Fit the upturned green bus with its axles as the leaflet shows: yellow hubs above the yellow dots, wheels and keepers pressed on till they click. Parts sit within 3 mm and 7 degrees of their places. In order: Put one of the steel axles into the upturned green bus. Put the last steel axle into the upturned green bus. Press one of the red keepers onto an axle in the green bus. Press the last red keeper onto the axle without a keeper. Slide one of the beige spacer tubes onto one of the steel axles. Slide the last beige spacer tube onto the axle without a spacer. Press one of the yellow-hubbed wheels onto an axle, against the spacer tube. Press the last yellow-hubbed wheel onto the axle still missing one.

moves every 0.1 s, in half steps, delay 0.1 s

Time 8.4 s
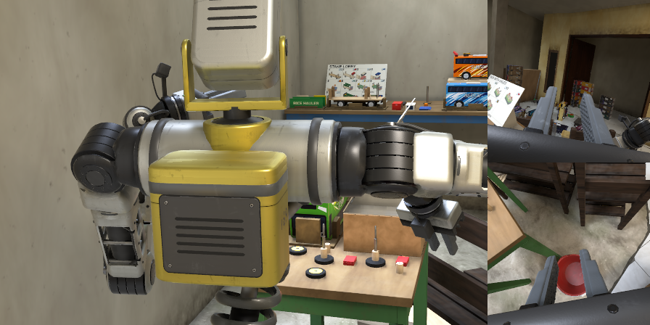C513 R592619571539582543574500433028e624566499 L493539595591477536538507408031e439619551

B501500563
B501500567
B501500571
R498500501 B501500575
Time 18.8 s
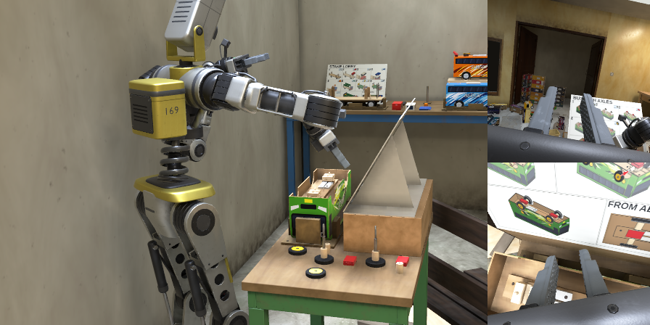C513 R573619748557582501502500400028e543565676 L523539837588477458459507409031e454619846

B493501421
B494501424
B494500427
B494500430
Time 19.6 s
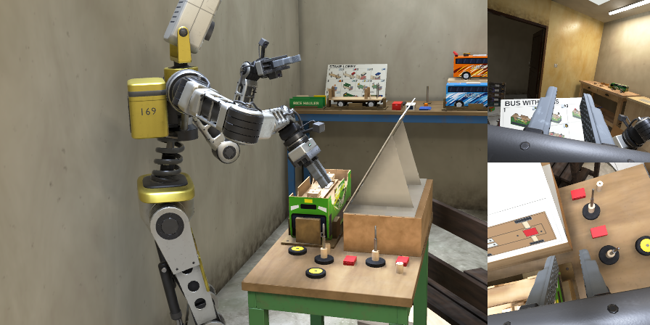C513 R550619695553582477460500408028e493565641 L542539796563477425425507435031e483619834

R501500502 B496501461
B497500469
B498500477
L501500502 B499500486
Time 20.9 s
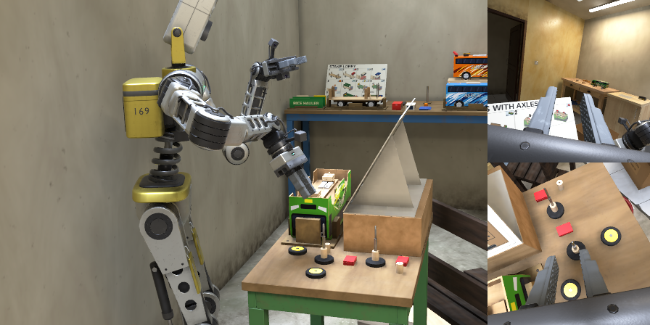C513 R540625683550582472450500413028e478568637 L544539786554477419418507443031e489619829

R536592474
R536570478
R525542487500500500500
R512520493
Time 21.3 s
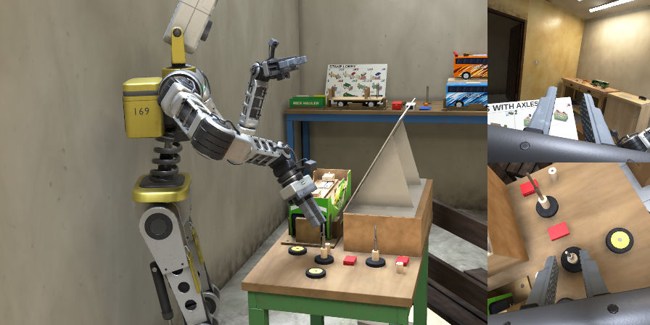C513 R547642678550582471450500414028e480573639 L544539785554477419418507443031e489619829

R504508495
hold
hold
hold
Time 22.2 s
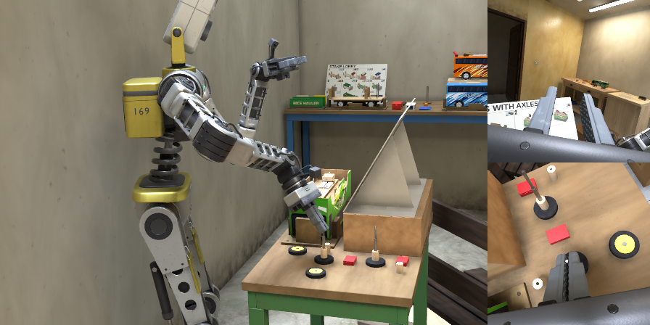C513 R549645677549582471450500414003e481574639 L544539785554477419418507443031e489619829

R500486500
R501472502
R499458503502502499500
R501434511507504496500
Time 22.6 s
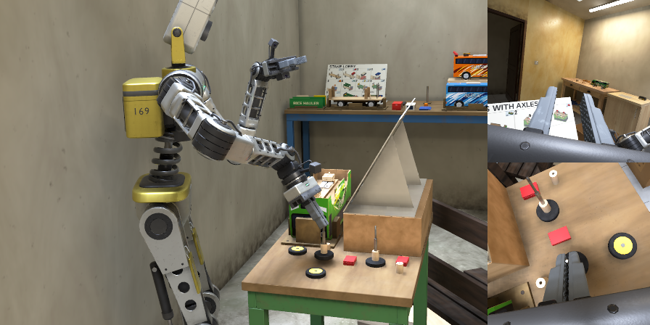C513 R549639678550582472449501414003e480572639 L544539785554477419418507443031e489619829

R503408523513506491500
R506396536522512486500
R509398550533520482500
R513410561542528477500
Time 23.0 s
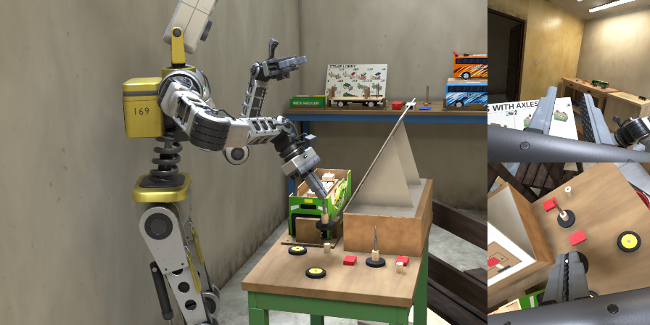C513 R550617685556581481442521421003e478566637 L544539785554477419418507443031e489619829

R516424571549534476500e524494507
R518440576554538478500e534504513
R520454580558542480500e543516520
R519470583561544483500e551524532
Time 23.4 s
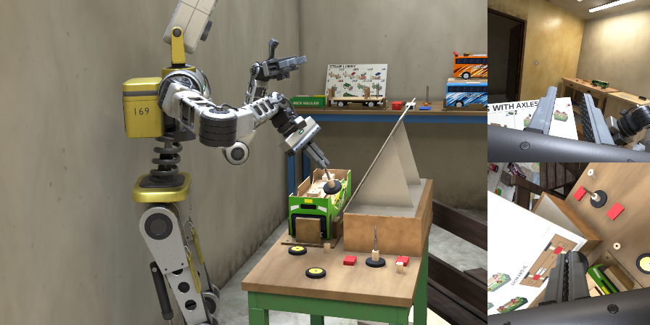C513 R553604700564576493432553450003e483566639 L544539785554477419418507443031e489619829

R519482583562548485500
R519494583561550487500
R519504583560550488500
R518512584559550491500
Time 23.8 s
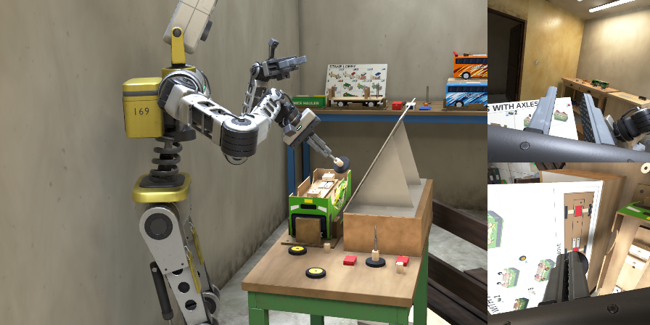C513 R558601721573569503432572514003e498577651 L544539785554477419418507443031e489619829

R515518583557552492500
R512524582555552493500
R509528584555552493500
R506530583554554494500
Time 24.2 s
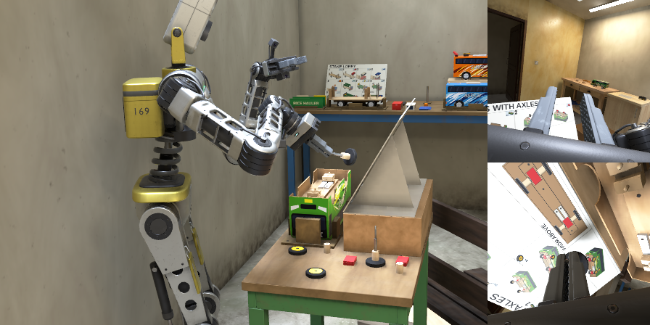C513 R560606739577564501452557567003e507593670 L544539785554477419418507443031e489619829

R504534584551554493500
R501536586547552491500e503554612
R497536588543552491500e496544616
R494536590540552490500e488538620
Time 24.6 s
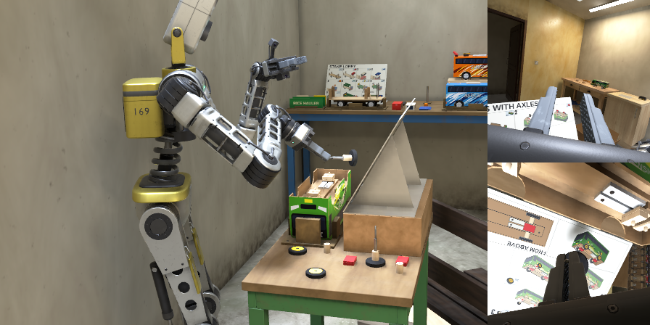C513 R561613756579560493484532593003e508603689 L544539785554477419418507443031e489619829

R489536590537552489500e478530623
R485532583533548489500e473518614
R486526571524540489500
R488520550516528491500
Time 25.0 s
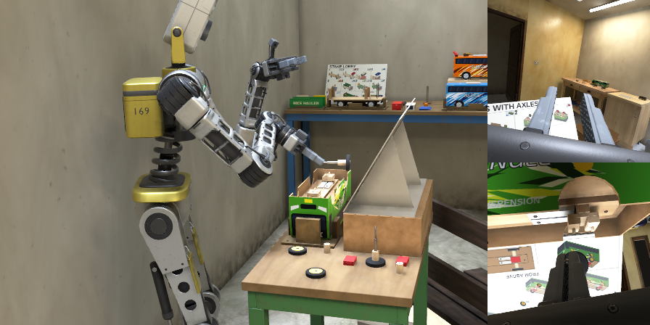C513 R558622776578558476527505596003e502610721 L544539786554477419418507443031e489619829

R495512528509514495500
R499506512
hold
R500502500500500500500
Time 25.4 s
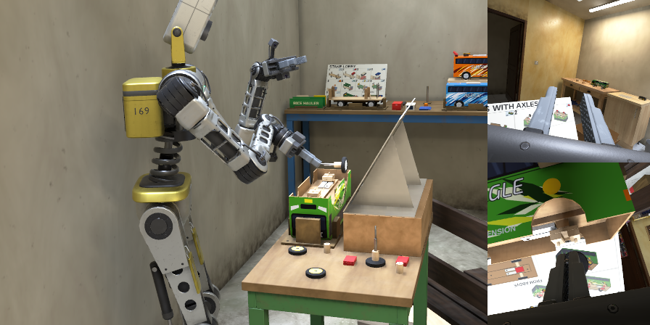C513 R557623780577557473533500594003e501610726 L544539785554477419418507443031e489619829

hold
hold
R497514499
R497530499502500499500
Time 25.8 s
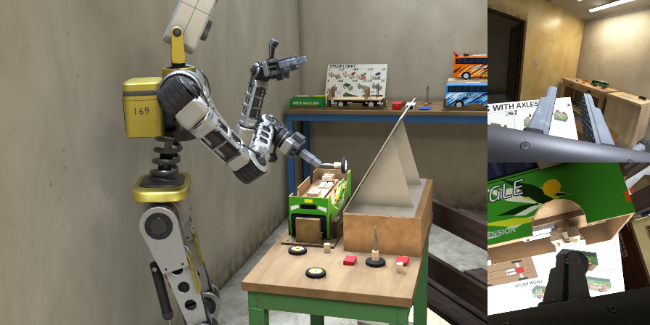C513 R557624780577557473533500594003e500610727 L544539785554477419418507443031e489619829

R497540499
R498542501
R500530500
R500514500
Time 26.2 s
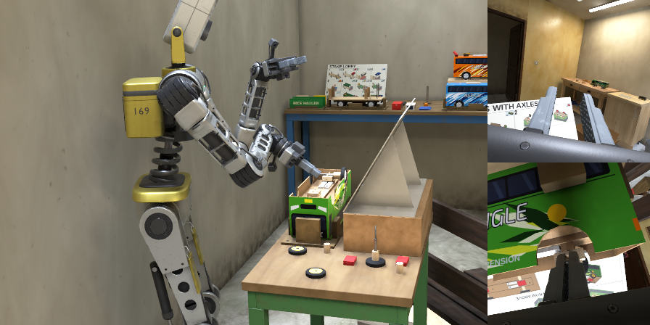C513 R557633780578557473533500594003e497612725 L544539786554477419418507443031e489619829

hold
R500502500
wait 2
R499500498500500500518
hold
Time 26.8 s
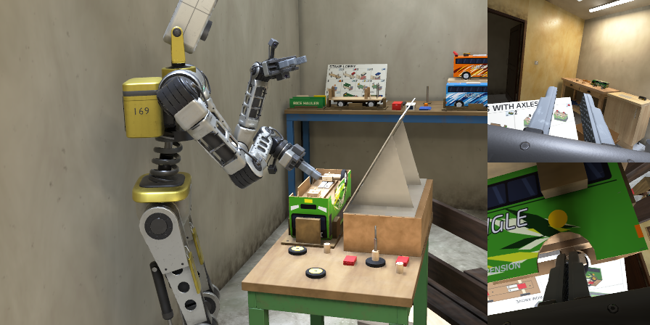C513 R557634780578557473533499594003e497613725 L544539785554477419418507443031e489619829

R500500500
hold
R495496503
R485488506
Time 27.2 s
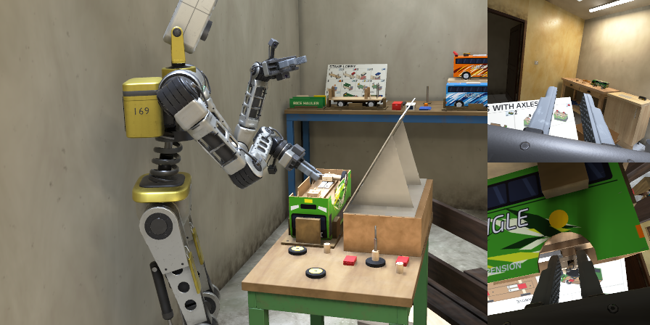C513 R557634780578557473533499594021e497613725 L544539785554477419418507443031e489619829

R472478511
R458468516e499498512
R462464500497494499500
R480464472493482499500
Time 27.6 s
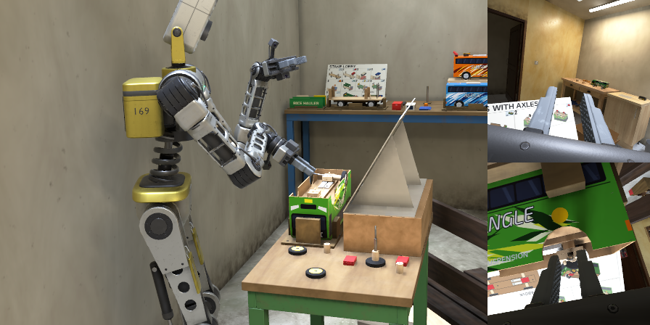C513 R549628782578557474532499595021e497613726 L544539786554477419418507443031e489619829

R498466442484468500500
R507466421475456500500
R510468413466448500500e532476365
R509474411459446499500e527460360
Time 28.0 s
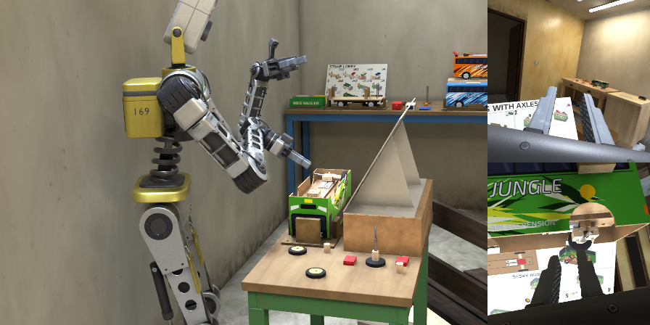C513 R549621771583554486510511599021e501613710 L544539786554477419418507443031e489619829

R510480413453446498500e516450364
R509484416449448498500e505440370
R512488416446450497500e494430376
R512492416444450496500e482422382
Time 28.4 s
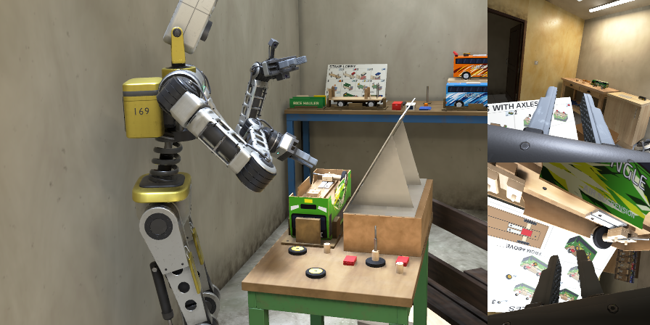C513 R551616749586551504467548581021e504598672 L544539785554477419418507443031e489619829

R511496419441450496500e471418391
R511500419440452494500e461416403
R514502420438452495500e452420415
R514504420437452497500
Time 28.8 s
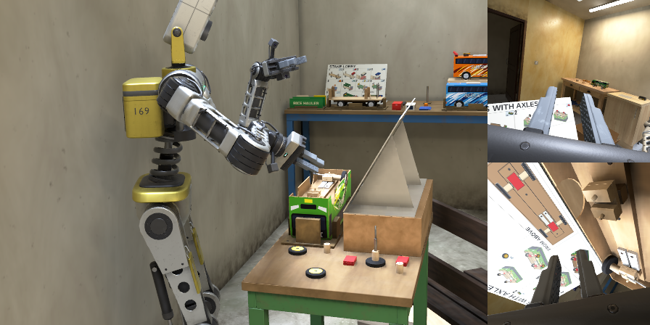C513 R554615731584552513447578534021e496580650 L544539786554477419418507443031e489619829

R513508423437452497500
R515510422437454497500
R515512422436454498500
R517514423435452501500
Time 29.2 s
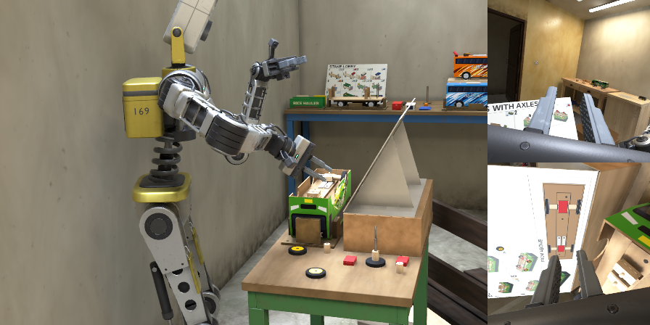C513 R557617714580558517447581475021e484567639 L544539785554477419418507443031e489619829

R519516422436452503500
R521518421437452505500
R521522421438452506500
R524524419439452510500
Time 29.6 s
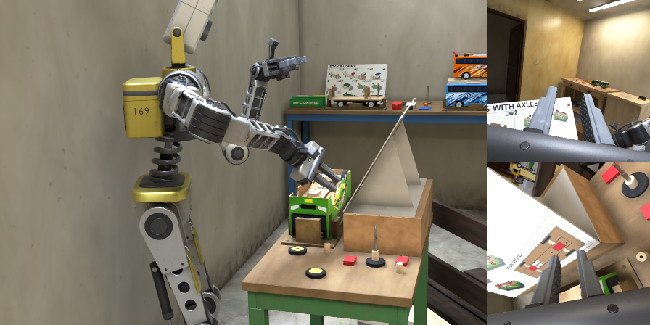C513 R561621696572567514464554424021e477561636 L544539785554477419418507443031e489619829

R528526417441454513500
R532528417444456514500
R533532423453462514500
R533532435465472512500e530488509
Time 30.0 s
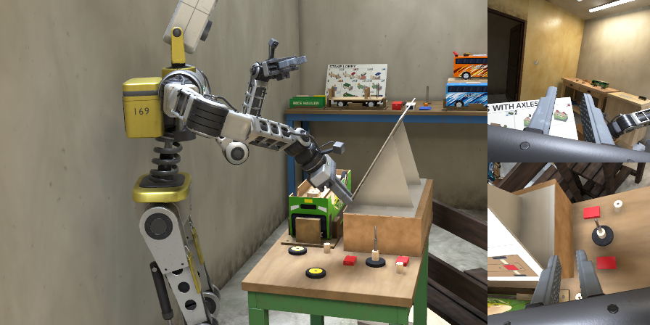C513 R568627678562578506491514401021e479559636 L544539785554477419418507443031e489619829

R525526454478484510500e525490509
R516516475490492503500
R506510490
hold
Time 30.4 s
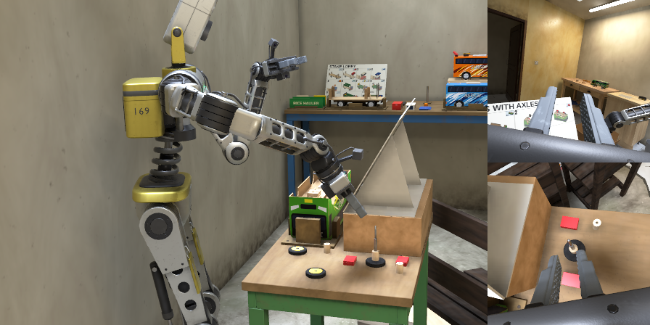C513 R573632669557582502502500400021e483558638 L544539786554477419418507443031e489619829

hold
hold
hold
R513518502498500501507
R524538503
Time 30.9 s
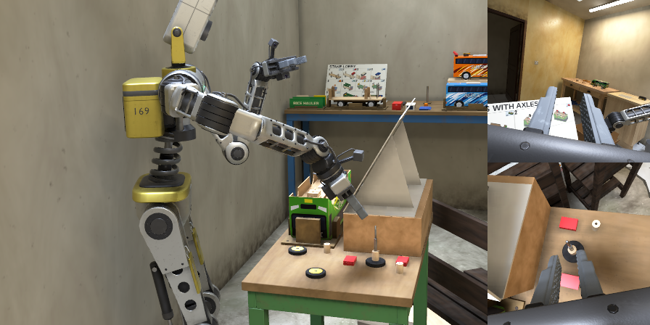C513 R574634669557582501502500400021e484558639 L543539785554477419418507443031e489619829

R533552503500502500500
R537552501500502500500
R527538499
R513520500
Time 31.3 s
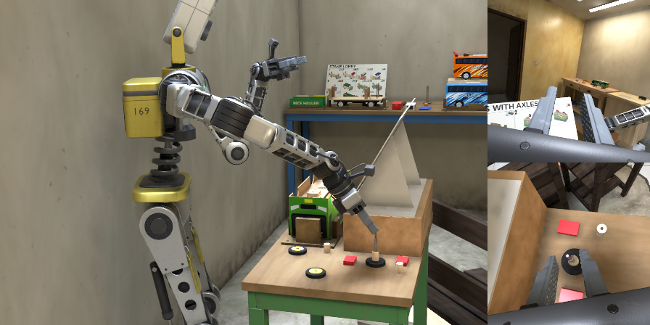C513 R581644669557582501501500400028e493562644 L544539785554477419418507443031e489619829

hold
hold
hold
R500500500500500500472
hold
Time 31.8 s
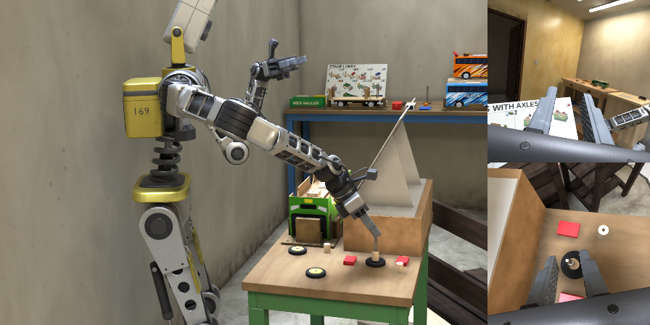C513 R582645669557582501501500400023e494563644 L544539785554477419418507443031e489619829

hold
hold
R500494500
R500486500
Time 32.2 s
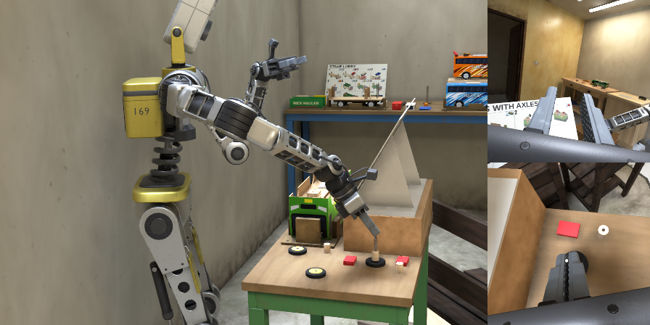C513 R582644669557582501501500400003e493563644 L544539785554477419418507443031e489619829

R497472499500500504500
R493458499501502511500
R478444501507512521500
R460430501517530536500
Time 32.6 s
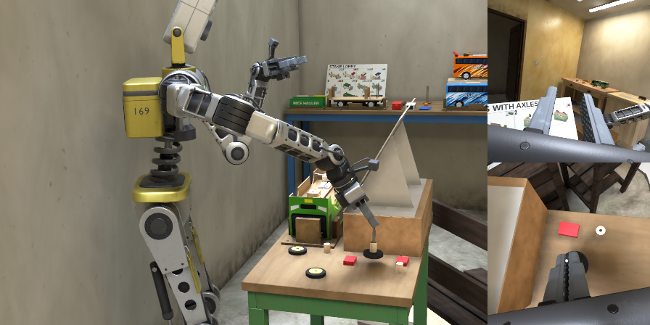C513 R579636669550587500497502400003e492558642 L544539785554477419418507443031e489619829

R450426509524550544500
R447432515524564544500
R451440522519574540500e515470510
R454444525514582531500e515470510
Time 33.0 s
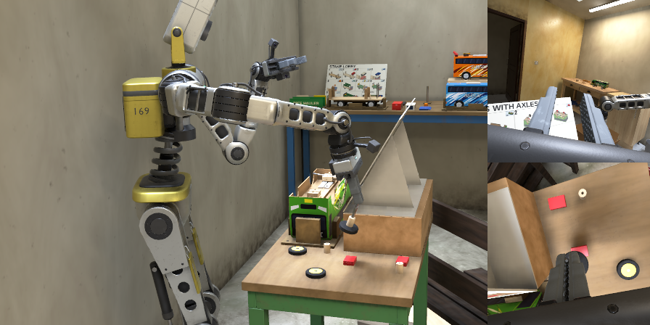C513 R568621672520598501451511413003e492552643 L544539785554477419418507443031e489619829

R457450530509586525500e512476509
R460458535505588518500e512480509
R464464540503590510500e506482506
R466468546501590502500e506482506
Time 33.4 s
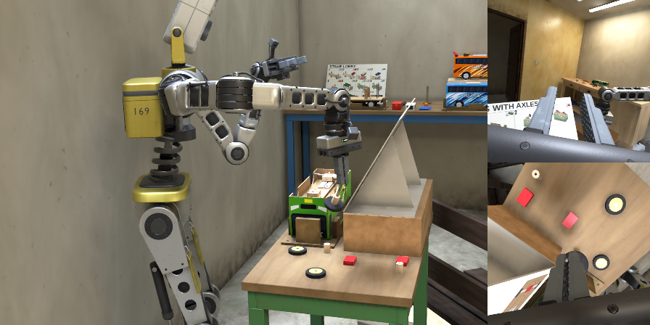C513 R559611680506600497407505463003e494547644 L544539785554477419418507443031e489619829

R467474549500590496500
R471482552499590489500
R473490555500590484500
R477494558503588476500
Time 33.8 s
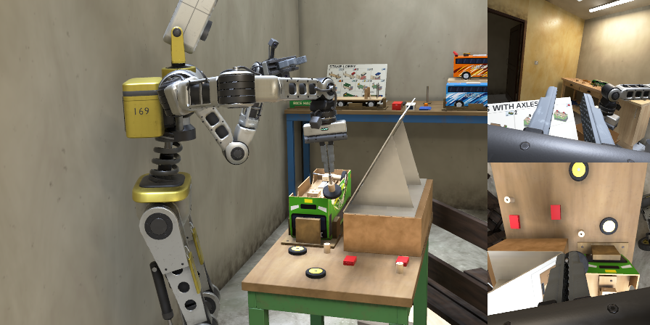C513 R552606691511599491406513530003e495544646 L544539785554477419418507443031e489619829

R478500560504582470500e512488509
R479506559508578464500
R480510561510574460500
R481518562515570460500
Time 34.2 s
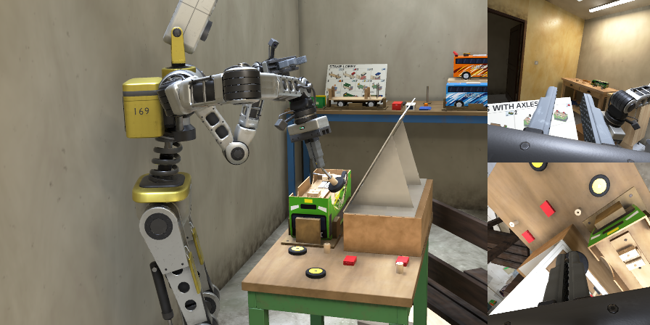C513 R547607704530594484445530578003e500543649 L544539785554477419418507443031e489619829

R484522563517566457500
R482526564521562450500
R483532566525558446500
R484538568528552442500e572556591
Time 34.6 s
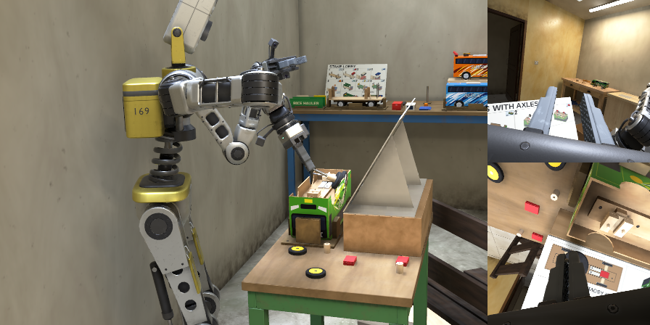C513 R543613719554581478499527596003e513549661 L544539785554477419418507443031e489619829

R485540565526546443500
R487540557524536448500
R490534544520524457500
R495522525512512475500
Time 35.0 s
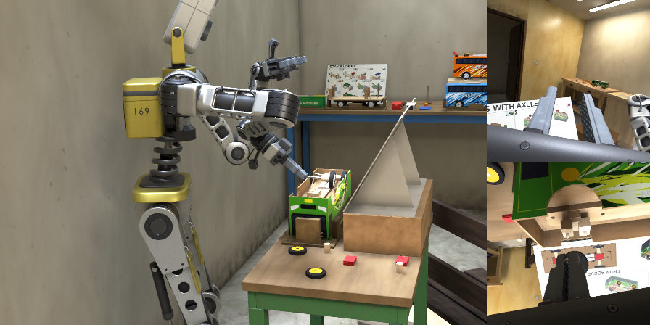C513 R540622731575560473531503595003e523566682 L544539786554477419418507443031e489619829

R499512510505504488500
hold
R500502500
hold
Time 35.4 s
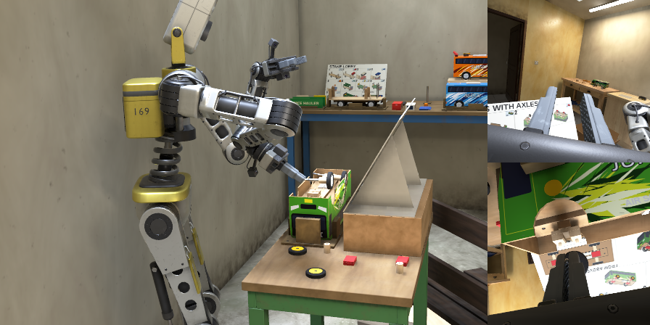C513 R540624733578557473533500594003e524569685 L544539785554477419418507443031e489619829

hold
R501514502
R501530502499500503500e499512507
R501540502e500514509
R500540500e498518508
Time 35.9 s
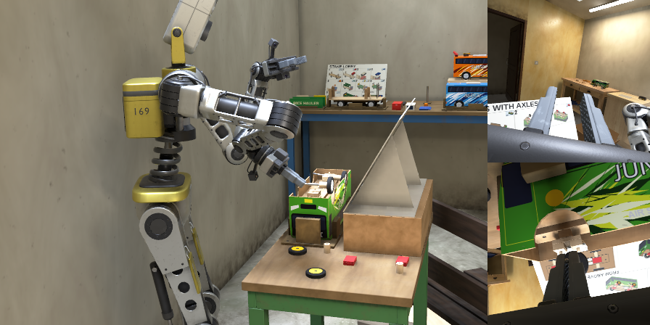C513 R540629733577558473533500594003e524571686 L544539786554477419418507443031e489619829

R500530500
R500516500
hold
hold
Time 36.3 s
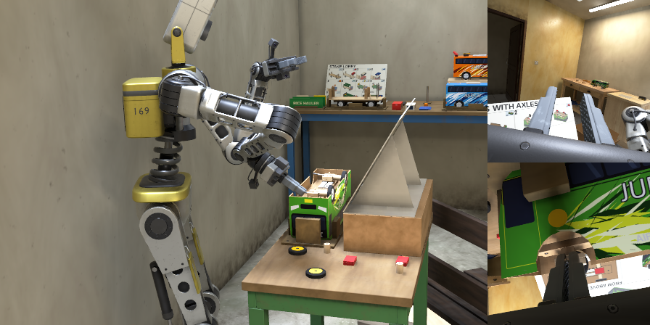C513 R540633733577557473533500594003e523573686 L544539785554477419418507443031e489619829

R500500500500500500518
hold
hold
hold
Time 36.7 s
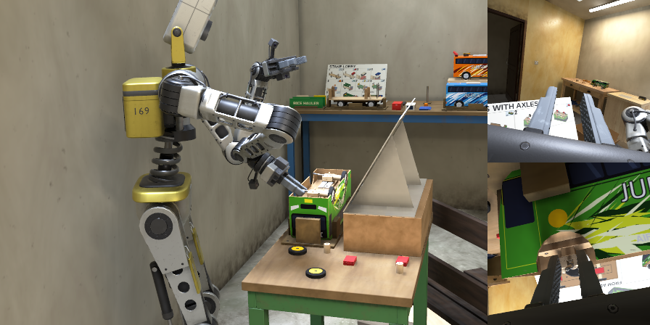C513 R540633733577557473533500594021e523574687 L544539785554477419418507443031e489619829

R498500501
R490494503
R479484507
R465472514e513484532
R452466517500500504500e526444561
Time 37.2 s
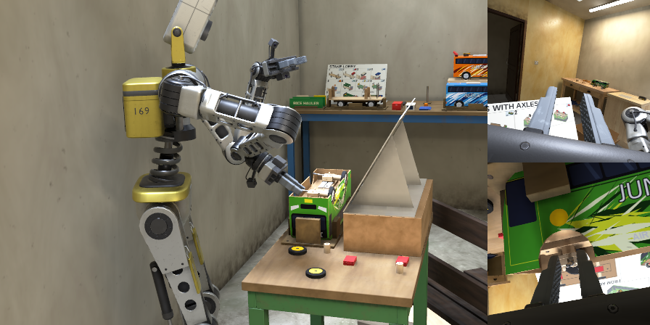C513 R538632734577557473533500594021e523574687 L544539785554477419418507443031e489619829

R455466506496504522500e519436535
R460472490491508543500e507440492
R464478476488502566500e499412464 Le500500500
R466478471485494583500e486410444
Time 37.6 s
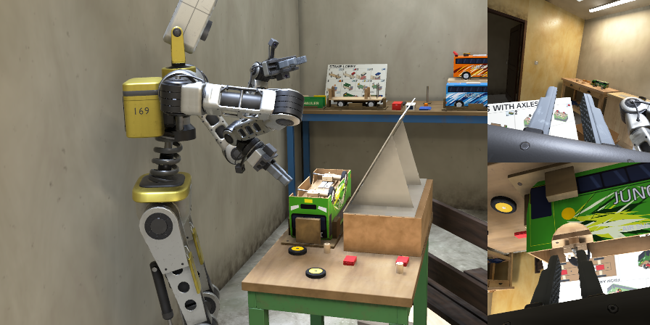C513 R528625735566569469535509593021e527562694 L544539786554477419418507443031e489619829

R469476471490482587500
R474478469496470586500
R481484465504460580500
R487488464510450574500
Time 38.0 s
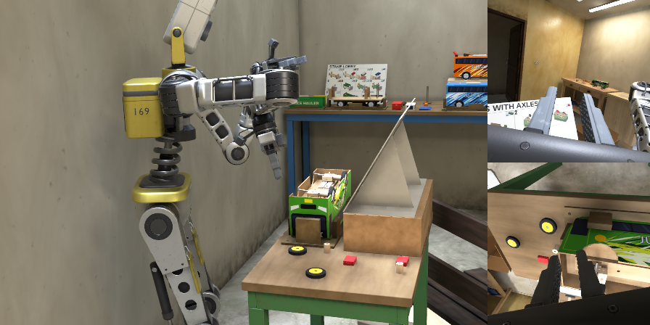C513 R521619727512594468502532595021e520548673 L544539785554477419418507443031e489619829

R494492460517440566500
R501498456521434557500
R508504455524426544500
R514510454527422533500
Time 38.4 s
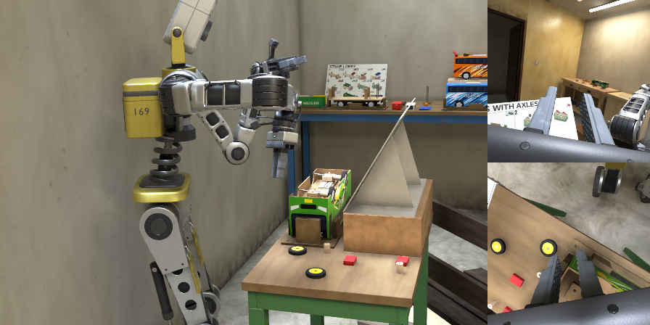C513 R521618718478595478448508585021e512552661 L544539785554477419418507443031e489619829

R521518450526418522500e473512467
R527524449523416513500e476506472 Le499500498
R533530451518414504500e479508477
R535532452515414499500e477516474
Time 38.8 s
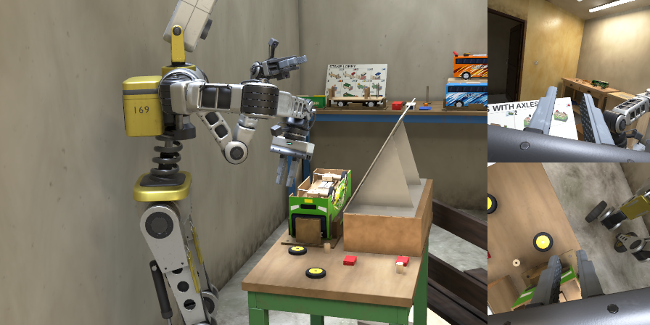C513 R526623707476595481409485538021e507554654 L544539785554477419418507443031e488619829

R540536451510414493500
R541540450504414486500
R545542453498416483500
R546544455491418480500
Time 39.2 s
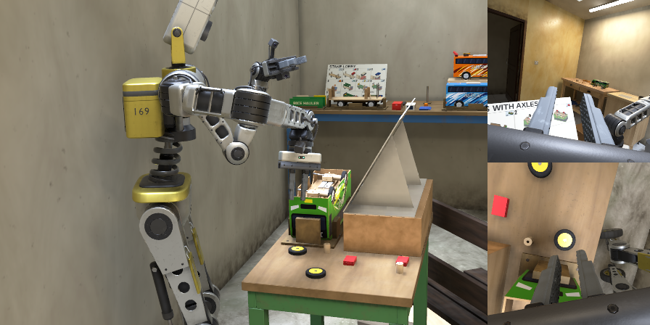C513 R535631696497597477404491474021e501557649 L544539785554477419418507443031e489619829

R548546454487422475500
R551548455483424473500
R553550455478428468500
R555550455477434465500e474516485
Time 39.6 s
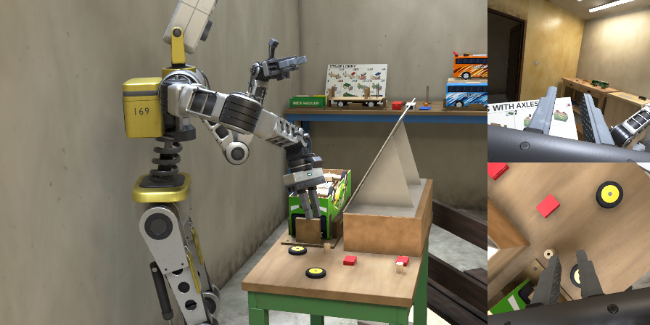C513 R546642686530592474435500424021e494561644 L544539785554477419418507443031e489619829

R551548459480448467500
R541540467487464471500
R527528479492480481500
R515514490497492490500
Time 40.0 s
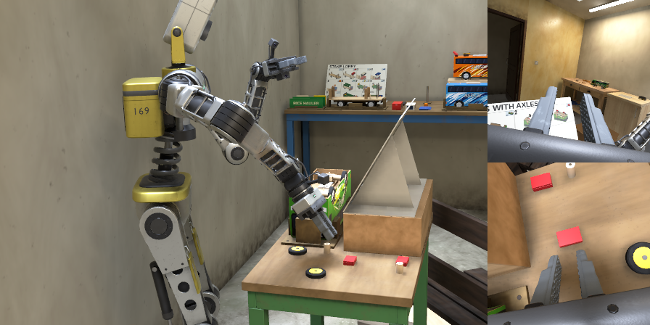C513 R556651678558579478465500406021e491565643 L544539785554477419418507443031e489619829

hold
R501502497
R499500498
R500500500
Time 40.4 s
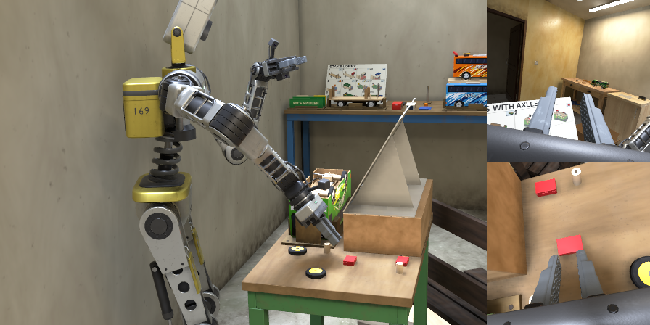C513 R557653677560577479467500406021e491565643 L544539785554477419418507443031e489619829

hold
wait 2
R503500501
hold
hold
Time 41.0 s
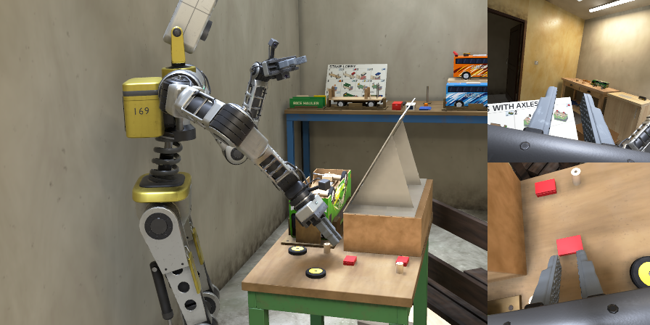C513 R557652677560577479466500406021e491565643 L544539785554477419418507443031e489619829

hold
R511516494500502500540
R524534489500502500540
R534546486500502500532
R538548486
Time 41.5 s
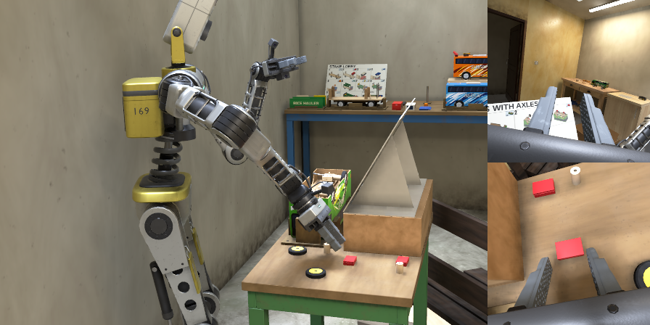C513 R560656676560577478466500406060e493567644 L544539786554477419418507443031e489619829

R527534490
R513518495
R505506497
hold
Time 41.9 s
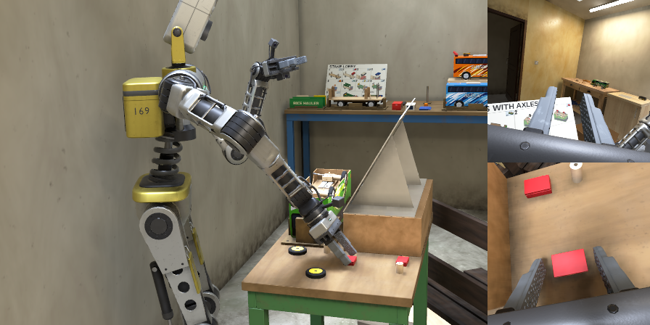C513 R566664673560577478465500406062e498571648 L544539785554477419418507443031e489619829

hold
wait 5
R498500501500500500460
R498500501500500500460
R500500500500500500460
